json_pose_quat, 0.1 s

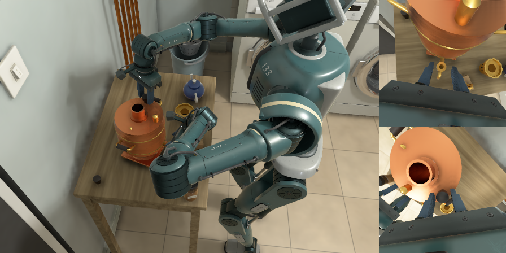R 502 54 247, 4 8 -100, 87 -49 0, 38. L 380 137 146, 54 -8 -84, -16 -99 0, 42. Base. Camera 160 772 1074, 15 -60 -79, -96 -26 2
{"right": {"position": [0.502, 0.054, 0.247], "rotation": [0.024, -0.862, -0.505, -0.038], "gripper": 0.038}, "left": {"position": [0.380, 0.137, 0.146], "rotation": [0.020, 0.955, -0.076, 0.285], "gripper": 0.042}, "base": [0.000, 0.000, 0.000]}

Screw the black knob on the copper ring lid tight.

{"right": {"position": [0.501, 0.055, 0.248], "rotation": [0.003, -0.863, -0.505, -0.005]}}
